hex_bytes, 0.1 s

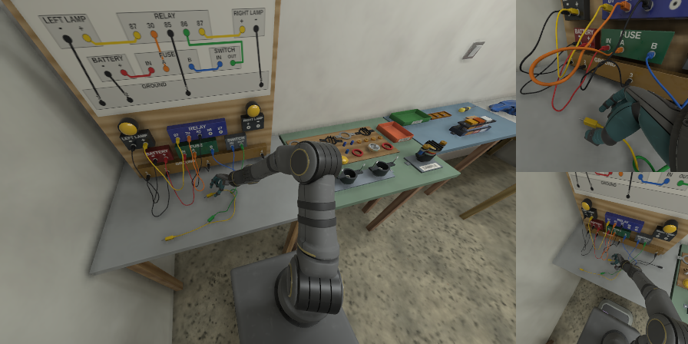R -193 625 453, -57 75 -34, -51 0 86, 25, tips 13 13 104, 13 66 105, 5 37 62. Base. Head -15 48. Camera 669, 0 74 67, 100 0 0

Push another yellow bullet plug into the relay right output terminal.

800800800800800800AE9800800800800800800800800800800800800800800
